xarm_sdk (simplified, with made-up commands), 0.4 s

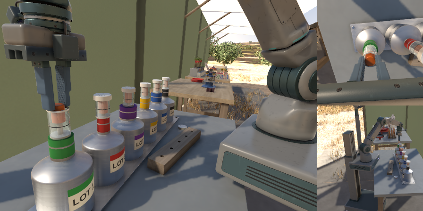R 382 501 249, 0 0 -100, 33 -94 0, 22. Base. Camera 49 613 338, 61 -75 -27, -76 -64 6
arm.set_servo_cartesian([381.7, 500.6, 248.9, -179.9, -0.2, 19.4])
arm.set_gripper_position(166)
base.move(0.0, 0.0, 0.0)

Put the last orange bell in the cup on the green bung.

arm.set_servo_cartesian([382.4, 499.9, 248.4, -180.0, -0.2, 19.4])
arm.set_gripper_position(282)
